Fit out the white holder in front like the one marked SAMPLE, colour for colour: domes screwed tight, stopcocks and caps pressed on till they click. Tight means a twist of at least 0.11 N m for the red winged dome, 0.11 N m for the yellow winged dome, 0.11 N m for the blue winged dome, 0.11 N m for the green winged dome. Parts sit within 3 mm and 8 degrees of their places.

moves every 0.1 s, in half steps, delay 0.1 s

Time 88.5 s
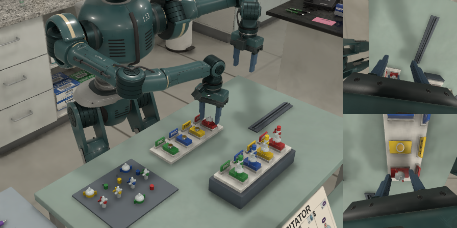C534 R538733580500600501405500532048e473672544 L570697617500600499574499432060e574654692

R500500500500396500500
R500500500500396500500
R500500500500396500500
R500500500500396500500
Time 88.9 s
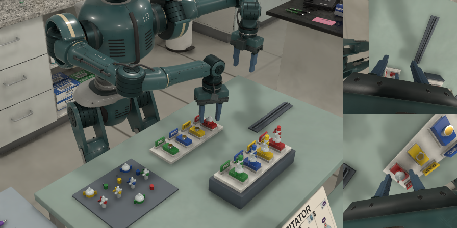C534 R538732580500600501409500458048e473671544 L570697617500600499574499432060e574654692

R500500500500396500500
R500500500500396500500
R500500500500398500500
R500500500500396500500
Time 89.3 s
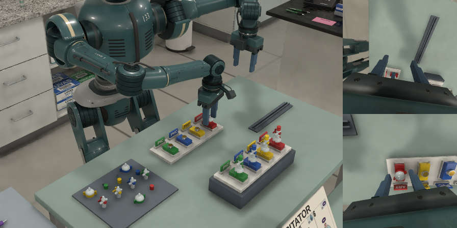C534 R538732580500600501463501407048e473670544 L570697617500600499574499432060e574654692

R500500500500396500500
R500500500500396500500
R500500500500396500500
R500500500500396500500
